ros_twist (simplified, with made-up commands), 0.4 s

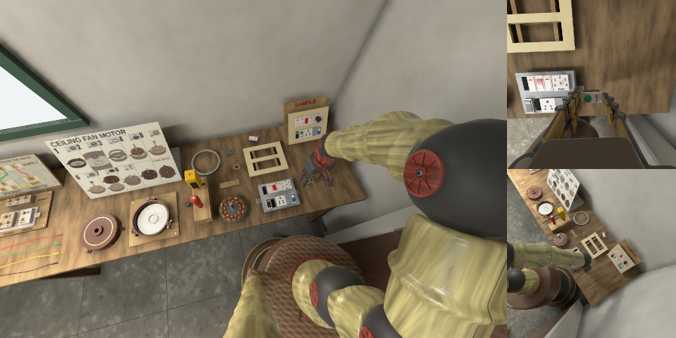R 412 102 119, 1 0 -100, 56 -83 1, 43. Camera 32 214 908, 39 15 -91, 35 -94 0

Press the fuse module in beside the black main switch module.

twist: {linear: {x: -0.119, y: 0.106, z: 0.030}, angular: {x: 0.01, y: 0.01, z: -1.36}}
gripper: {position: 0.034}
